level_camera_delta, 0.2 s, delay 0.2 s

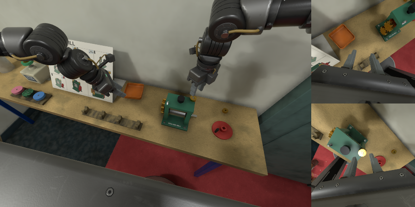R 171 411 365, 0 100 0, 81 0 59, 38. L -153 438 385, 45 86 24, 48 0 -88, 41. Base. Head 12 54. Camera 1484, 0 81 59, 100 0 0

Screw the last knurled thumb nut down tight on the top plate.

R508504502500425500500 L500500500 B500500500
